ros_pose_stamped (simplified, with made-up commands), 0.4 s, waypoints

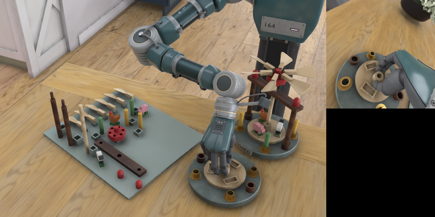R 539 -16 55, 3 18 -98, 99 -10 1, 24, tips 15 26 124, 24 64 125, 6 65 125, -10 43 56, -22 42 51. Base. Camera 1322 144 869, -72 -32 -62, -40 92 0
pose: {position: {x: 0.5392, y: -0.0160, z: 0.0546}, orientation: {x: -0.739, y: -0.668, z: -0.070, w: 0.056}}
gripper: {position: 0.0237}
thumb: {thumb_x: 0.0154, thumb_y: 0.0261, thumb_z: 0.1243}
index: {index_x: 0.0240, index_y: 0.0643, index_z: 0.1251}
middle: {middle_x: 0.0063, middle_y: 0.0653, middle_z: 0.1252}
ring: {ring_x: -0.0100, ring_y: 0.0430, ring_z: 0.0556}
little: {little_x: -0.0219, little_y: 0.0419, little_z: 0.0511}
base: {forward: 0.0000, left: 0.0000, turn_left: 0.000}

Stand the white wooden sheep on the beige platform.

pose: {position: {x: 0.5388, y: -0.0158, z: 0.0554}, orientation: {x: -0.742, y: -0.665, z: -0.069, w: 0.051}}
gripper: {position: 0.0321}
thumb: {thumb_x: 0.0155, thumb_y: 0.0224, thumb_z: 0.1243}
index: {index_x: 0.0240, index_y: 0.0696, index_z: 0.1251}
middle: {middle_x: 0.0063, middle_y: 0.0705, middle_z: 0.1251}
ring: {ring_x: -0.0099, ring_y: 0.0409, ring_z: 0.0613}
little: {little_x: -0.0215, little_y: 0.0400, little_z: 0.0570}
base: {forward: -0.0004, left: -0.0005, turn_left: 0.000}
